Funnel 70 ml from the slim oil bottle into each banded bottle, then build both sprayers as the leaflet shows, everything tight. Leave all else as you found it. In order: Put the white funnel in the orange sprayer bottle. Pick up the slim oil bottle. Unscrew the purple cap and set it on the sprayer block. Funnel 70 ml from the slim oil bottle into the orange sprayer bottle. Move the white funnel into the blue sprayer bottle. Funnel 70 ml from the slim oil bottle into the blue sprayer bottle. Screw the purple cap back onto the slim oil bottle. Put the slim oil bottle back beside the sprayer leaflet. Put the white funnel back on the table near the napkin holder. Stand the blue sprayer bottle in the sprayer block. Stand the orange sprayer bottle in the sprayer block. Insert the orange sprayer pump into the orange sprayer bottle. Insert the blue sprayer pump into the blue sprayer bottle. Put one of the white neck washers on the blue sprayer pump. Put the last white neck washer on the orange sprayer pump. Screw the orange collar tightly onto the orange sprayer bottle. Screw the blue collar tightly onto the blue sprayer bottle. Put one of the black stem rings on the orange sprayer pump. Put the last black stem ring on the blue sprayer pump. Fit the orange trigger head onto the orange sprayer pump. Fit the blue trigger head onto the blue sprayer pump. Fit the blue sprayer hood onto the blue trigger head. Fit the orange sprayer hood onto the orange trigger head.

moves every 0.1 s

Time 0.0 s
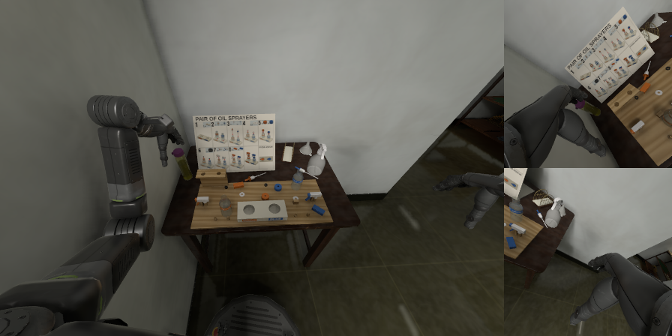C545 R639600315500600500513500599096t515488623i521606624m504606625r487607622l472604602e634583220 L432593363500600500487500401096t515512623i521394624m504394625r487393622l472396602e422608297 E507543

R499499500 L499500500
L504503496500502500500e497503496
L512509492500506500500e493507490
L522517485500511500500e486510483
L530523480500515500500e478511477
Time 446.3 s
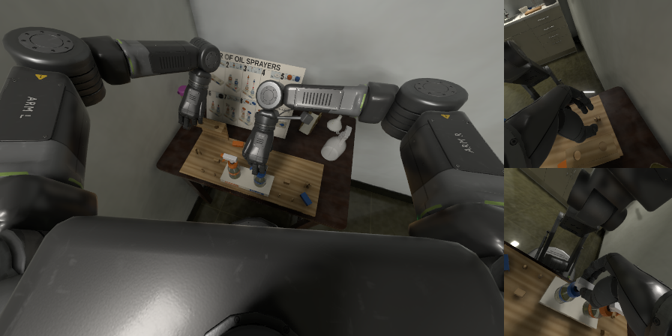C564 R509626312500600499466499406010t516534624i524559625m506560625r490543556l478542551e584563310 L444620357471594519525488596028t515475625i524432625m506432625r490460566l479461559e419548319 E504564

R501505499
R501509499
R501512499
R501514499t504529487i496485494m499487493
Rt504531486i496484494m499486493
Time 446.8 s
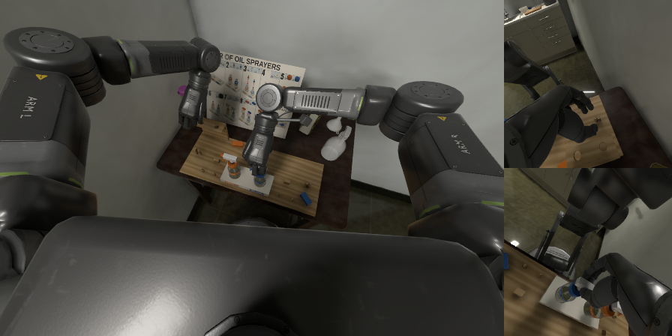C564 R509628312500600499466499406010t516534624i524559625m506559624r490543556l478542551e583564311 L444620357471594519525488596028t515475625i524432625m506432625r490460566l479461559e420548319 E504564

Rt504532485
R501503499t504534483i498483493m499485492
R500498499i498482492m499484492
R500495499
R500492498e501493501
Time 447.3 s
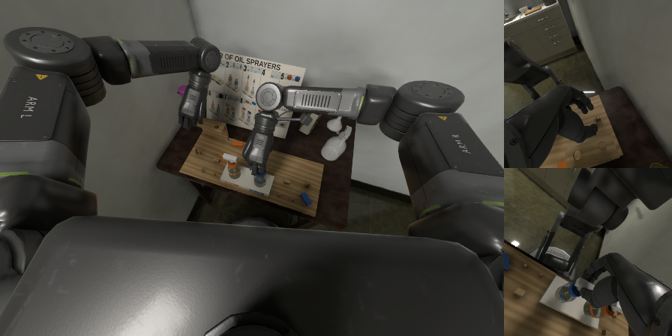C564 R509627312500600499466499406010t515534624i525559625m505559624r490543556l478542551e583564310 L444620357471594519525489596028t515475625i524432625m506432625r490460566l479461559e420548319 E504564

Ri496483493m500485492
Rt505532484i496484493
R501498499
Rt505530486i497484494m498486493
Rt504530486m498486493
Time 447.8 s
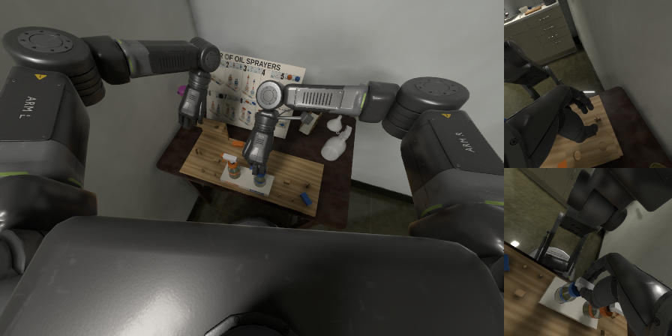C564 R509626312500600499466499406010t515535623i523560625m506560624r490543556l478542551e584562310 L444620357471594519525488596028t515475625i524432625m506432625r490460566l479461559e419548319 E504564

hold
hold
hold
R500503499500497501500
R500506499500494501500t503522491i499488495m500490495
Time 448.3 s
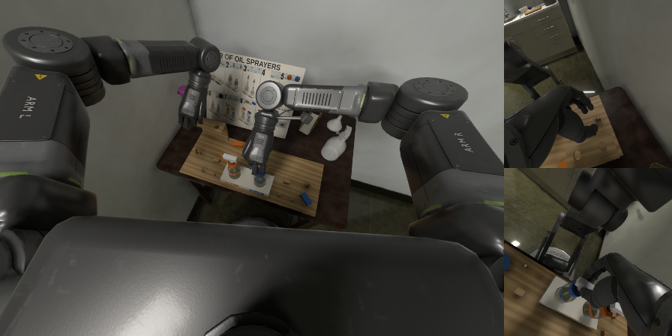C564 R509627312500600499469499405010t515535623i523560625m505560624r490543556l478542551e583563311 L444620357471594519525488596028t515475625i524432625m506432625r490460566l479461559e419548319 E504564

R500505499500495500500t501508498i500496499m500496499
Rt500499500i500501500m500501500
Rt500499500
Rt500499500i499502500m500502500
Rt500499500i500502500m500502500
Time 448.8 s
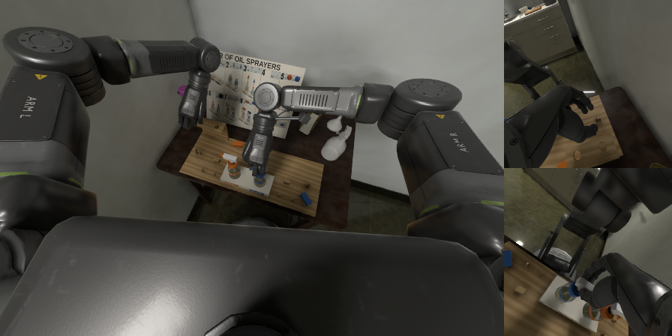C564 R509627312500600499472499404015t516532624i523562626m506562625r490543556l478542551e582563311 L444620357471594519525488596028t515475625i524432625m506432625r490460566l479461559e419548319 E504564

Rt500495500i500506500m500506500r500499501l500499501
Rt500493500i501506500m500506500r500499502
Rr500500505l501498505
Rt500497500r500499504l501499504
R501498499r500499507
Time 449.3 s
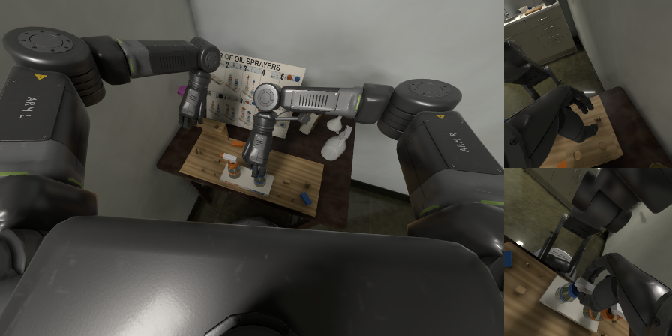C564 R509628312500600499472499404028t515525624i524568626m506568625r490541561l479540555e582564311 L444620357471594519525488596028t515475625i524432625m506432625r490460566l479461559e419548319 E504564

R501490499l501498503
R501481499r500499504l501499503
R500475499r500500502
R500477499
R500484499r500500501l500500501
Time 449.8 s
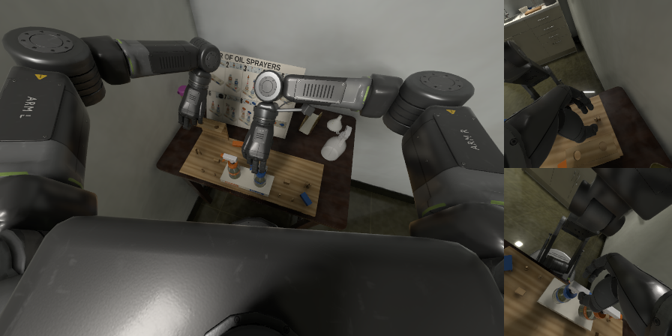C564 R509619312500600499471499404028t515525624i524568626m506568625r490541566l479539558e583560311 L444620357471594519525488596028t515475625i524432625m506432625r490460566l479461559e419548319 E504564

Rl500500501
hold
hold
R513505494501505500500t500495501i500505500m501505501e517498494
R526512489501512500500
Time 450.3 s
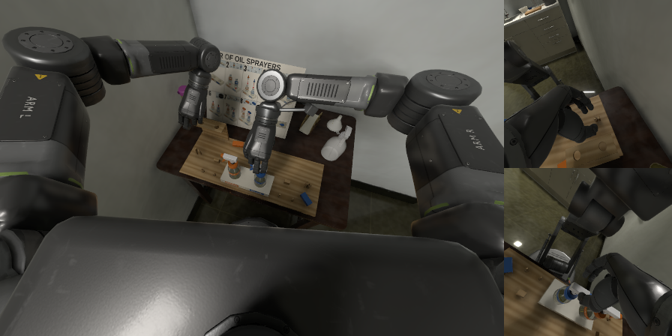C564 R512620311500600499468500405033t515523624i524571626m506570625r490540566l479539559e585559310 L444620357471594519525488596028t515475625i524432625m506432625r490460566l479461559e420548319 E504564

R540522485500518500500t500496500
R544529483500521500500m500502500
R547535483500522500500e553512464
R546536483500522500500
R545538483500522500500
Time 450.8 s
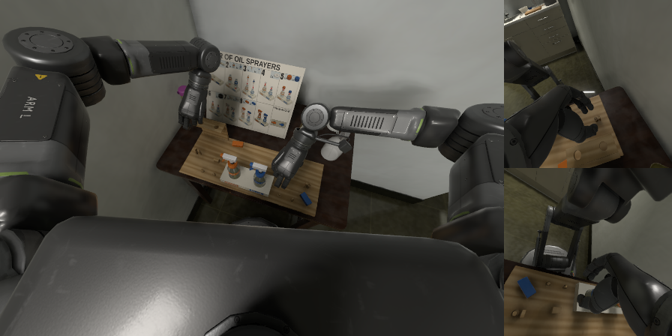C564 R533635303500600499437500423038t515520624i524573626m506573626r490540566l479539559e609564296 L444620357471594519525488596028t515475625i524432625m506432625r490460566l479461559e419548319 E504564

R544538483500522500500
R544538483501521500500
R543536483501521500500
R537531485500518500500e524501463
R529524488500514500500
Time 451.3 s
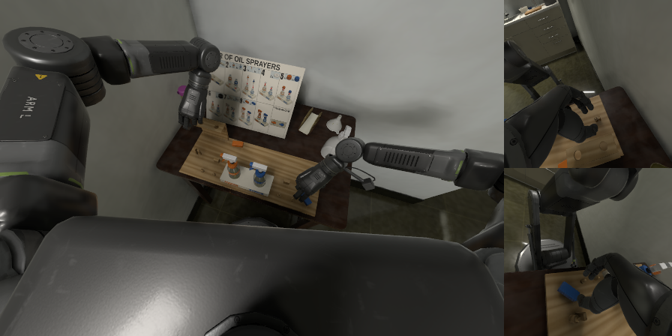C564 R553653296500600500414500448038t515520624i524573626m506573626r490540566l479539559e626568274 L443620357471594519525488596028t515475625i524432625m506432625r490460566l479461559e419548319 E504564

R516513494500508500500
R506505497
hold
hold
hold
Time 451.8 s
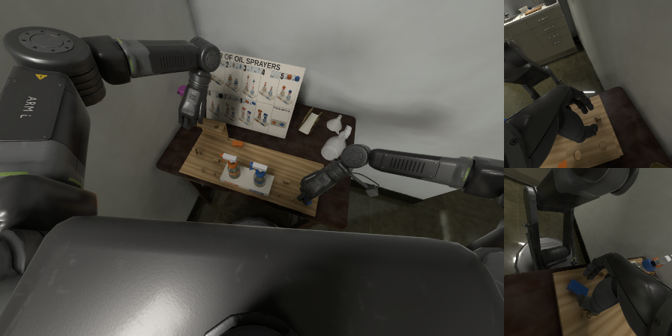C564 R556655295500600500412499453038t515520624i524573626m506573626r490540566l479539559e628568270 L444620357471594519525488596028t515475625i524432625m506432625r490460566l479461559e419548319 E504564

hold
hold
R499499500
R498499500
hold
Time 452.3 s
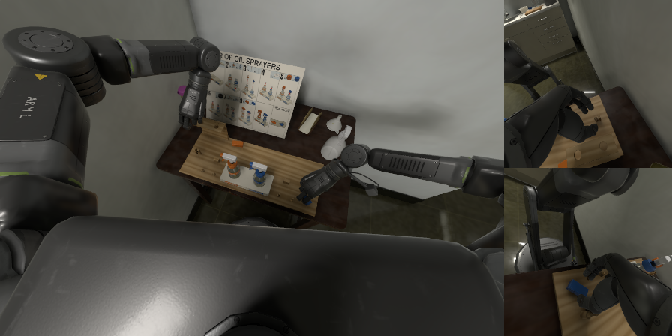C564 R555655295500600500412499453038t515520624i524573626m506573626r490540566l479539559e628568270 L444620357471594519525488596028t515475625i524432625m506432625r490460566l479461559e419548319 E504564

hold
hold
R500510499501501500500
R500520499
R500524498
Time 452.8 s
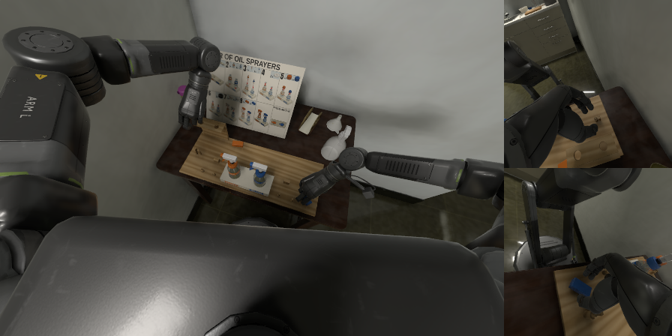C564 R556660295500600500412500453038t515520624i524573626m506573626r490540566l479539559e627570270 L444620357471594519525488596028t515475625i524432625m506432625r490460566l479461559e419548319 E504564

R499519499
R499511499
hold
R500499499500500499500
Rt500503500i500497500m500496500
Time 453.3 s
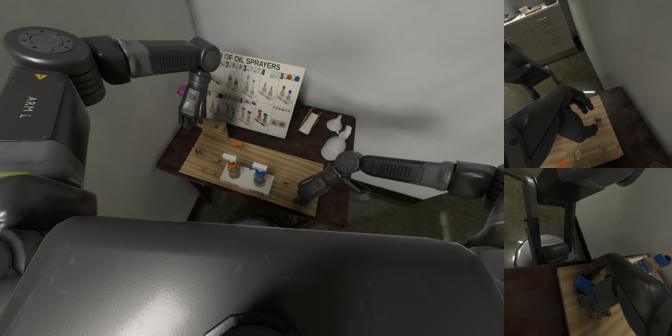C564 R556664295500600500411500453038t515520624i524573626m506573626r490540566l479539559e626573271 L444620357471594519525488596028t515475625i524432625m506432625r490460566l479461559e419548319 E504564

Rt500508500i500491500m500491500
R499499499t500512500i500487500m500487500
Rt500511501i500492500m500494500
Rt500503500i500494499m500494499
Rt500506498m500496498r500500499
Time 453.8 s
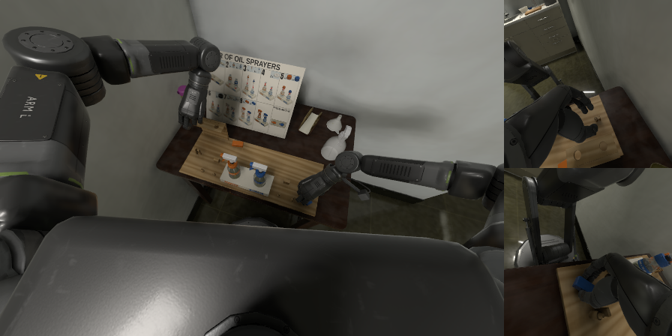C564 R555664295500600500412500453019t515528625i524563626m507563626r490540566l479539559e626573271 L444620357471594519525488596028t515475625i524432625m506432625r490460566l479461559e419548319 E504564

Rt502520492i498489496m499489495r500500497l500501498
Rt504533485i497484494m499485492l501500497
Rt504536483i497482492m499483491r500500497l501500497
Rt504536483i497480492m499481491r500500497l501501498
R499497499r500500497l500500498
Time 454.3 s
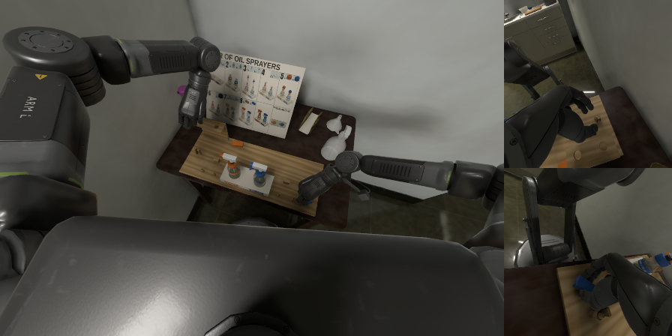C564 R555664295500600500412500453016t515531624i524562625m507562625r490540562l479540556e626573271 L444620357471594519525488596028t515475625i524432625m506432625r490460566l479461559e419548319 E504564

R499489499r500500497l500500498
R500479499t504535484r500500497l500500498
R500473500t504533485i497481493m498482491l500501498
R500474500t504531486i497482493m498483492r500501497l500501498
R499483499t504530488i497483494m498484493e503490499
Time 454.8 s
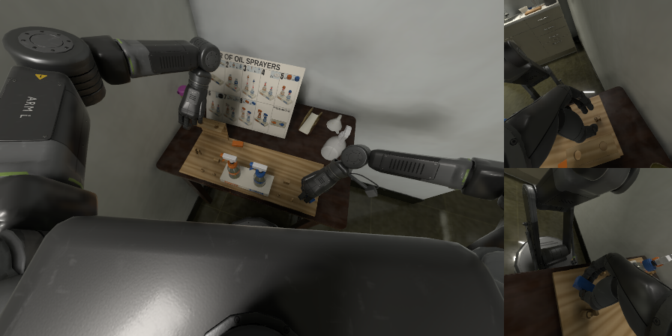C564 R556655295500600500411500453016t515531624i523562625m506562625r490541558l479540552e628569269 L444620357471594519525488596028t515475625i524432625m506432625r490460566l479461559e419548319 E504564

Rt503529488i498484494m499485493l500501499
Rt503528488r499501499l500501499
Rt503527489m500486494
Rr499501499l500501499
R495494501500498500500r500502499
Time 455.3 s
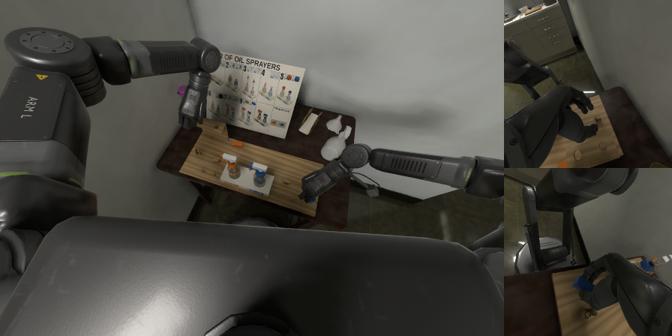C564 R555654295500600500412500453016t515530624i524562625m506562625r490542556l478542551e628567270 L444620357471594519525488596028t515475625i524432625m506432625r490460566l479461559e419548319 E504564

R487486504500494500500
R477476508500489500500
R468468511500485500500
R463462512500483499500
R461460513500482499500e472489542
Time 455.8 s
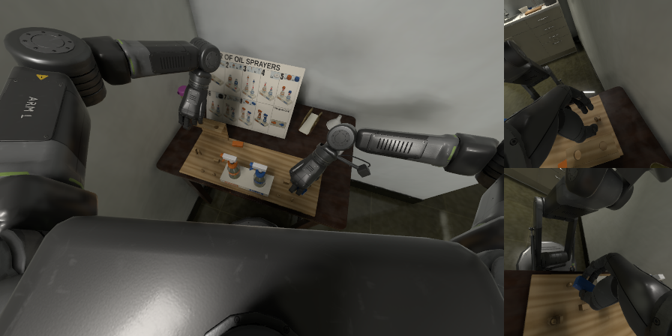C564 R542641300501600500424501435016t515530624i525562625m506562626r490543556l478542551e622566281 L444620357471594519525488596028t515475625i524432625m506432625r490460566l479461559e419548319 E504564

R461460513500482499500
R461460513500482500500
R461460513500482500500
R462461512499482500500
R459467514499480500500e452488535
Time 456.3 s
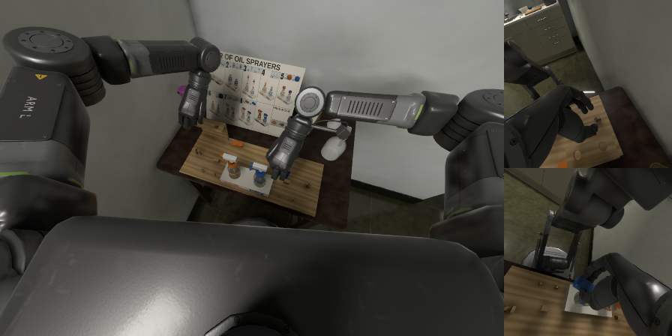C564 R524621306501600500447500415016t515530624i525562625m506562626r490543556l478542551e605560300 L444620357471594519525488596028t515475625i524432625m506432625r490460566l479461559e419548319 E504564

R454475516500478500500e443488535
R458490514500480499500
R471506509500486499500
R485512504500493500500
hold
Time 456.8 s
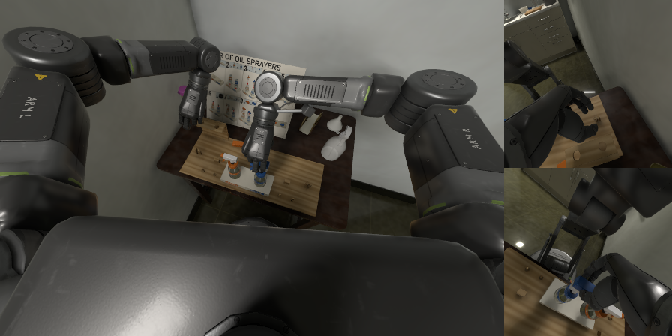C564 R509620311502600499470500405016t515530624i525562625m506562626r490543556l478542551e584559311 L444620357471594519525488596028t515475625i524432625m506432625r490460566l479461559e420548319 E504564

hold
hold
hold
hold
R500500499
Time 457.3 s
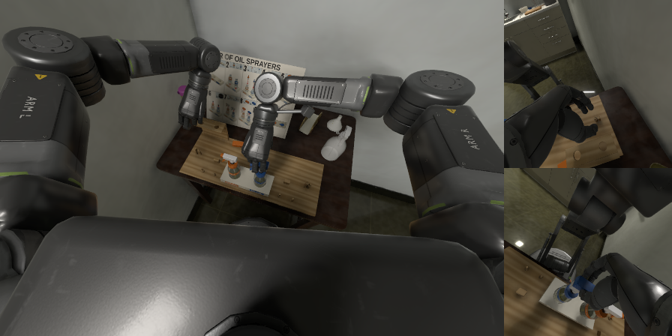C564 R509621312501600500470500405016t515530624i525562625m506562626r490543556l478542551e583560311 L444620357471594519525488596028t515475625i524432625m506432625r490460566l479461559e419548319 E504564

hold
R501501499
hold
hold
hold
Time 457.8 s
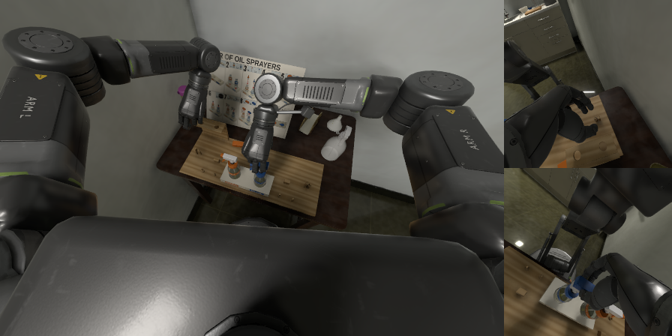C564 R509621312501600500470500405016t515530624i525562625m506562626r490543556l478542551e583560311 L444620357471594519525488596028t515475625i524432625m506432625r490460566l479461559e419548319 E504564

R503500499501501505500
R504501499501503509500
R504504499501503508500
R502506499
R501506499
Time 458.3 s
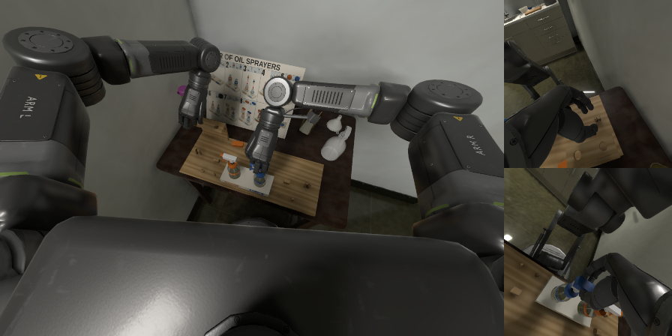C564 R509623312492600501467498406016t515530624i525562625m506562625r490543556l478542551e588563309 L444620357471594519525488596028t515475625i524432625m506432625r490460566l479461559e419548319 E504564

R500506499
R500506500
R501506500
Rt503530488i496483494m500485494
hold
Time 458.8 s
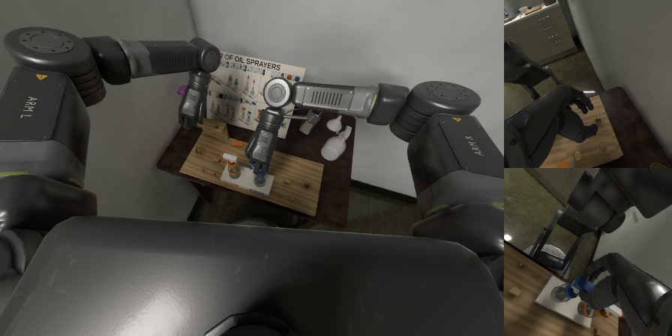C564 R509623312492600501467498406016t515530624i524561625m506561625r490543556l478542551e588563309 L444620357471594519525488596028t515475625i524432625m506432625r490460566l479461559e420548319 E504564

Rt503531487m500485493
hold
Rm499486494
hold
hold
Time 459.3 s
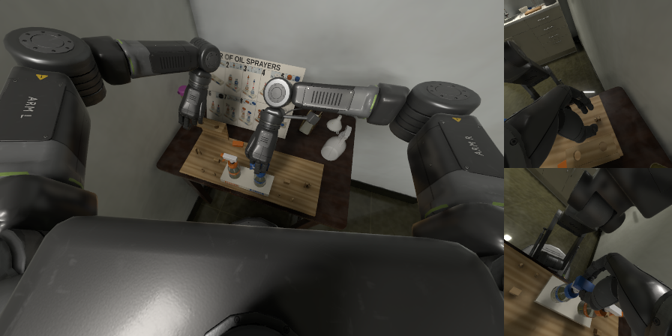C564 R510623312492600501467498406016t515530624i523561625m508561625r490543556l478542551e588563309 L444620357471594519525488596028t515475625i524432625m506432625r490460566l479461559e420548319 E504564

hold
R501500500
R501495500t503530488i498484494
R501494499
R501494499
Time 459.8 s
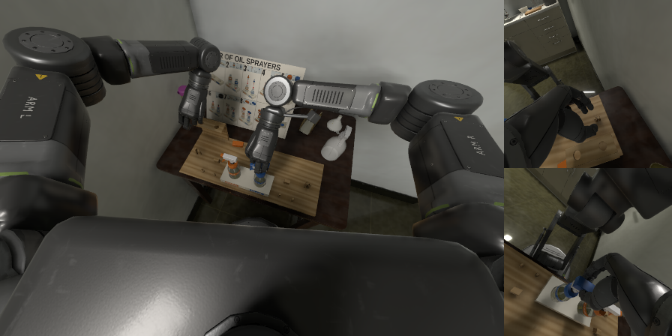C564 R510622311492600501467498406016t515530624i524561625m508561625r490543556l478542551e588563309 L444620357471594519525488596028t515475625i524432625m506432625r490460566l479461559e420548319 E504564

R501499498t503528489m498486494
R500503499i498485494m498487494
R500507499e499501500
R500508499t503527489e499501500
hold
